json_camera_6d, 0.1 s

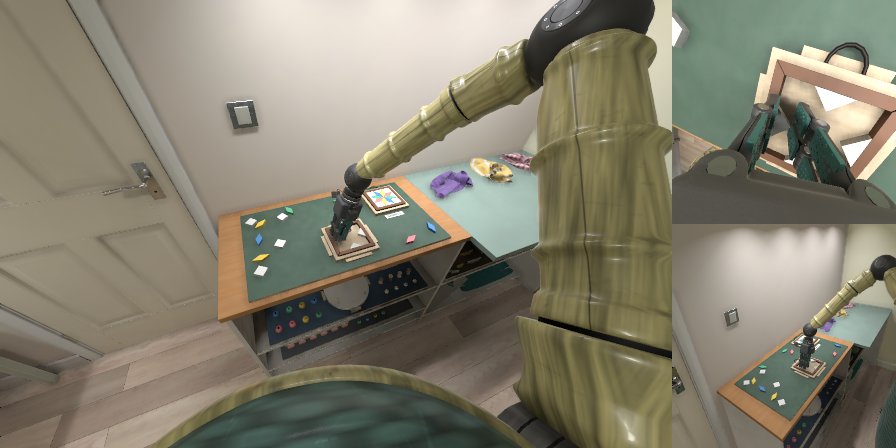R 10 33 827, -26 77 58, 90 -3 44, 23. Base. Camera 642, 0 -73 -68
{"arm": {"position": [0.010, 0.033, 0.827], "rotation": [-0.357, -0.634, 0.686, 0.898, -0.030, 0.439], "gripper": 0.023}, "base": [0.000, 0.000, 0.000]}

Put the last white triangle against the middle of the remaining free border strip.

{"arm": {"position": [0.009, 0.036, 0.830], "rotation": [-0.356, -0.635, 0.686, 0.898, -0.030, 0.439], "gripper": 0.018}, "base": [0.000, 0.000, 0.000]}
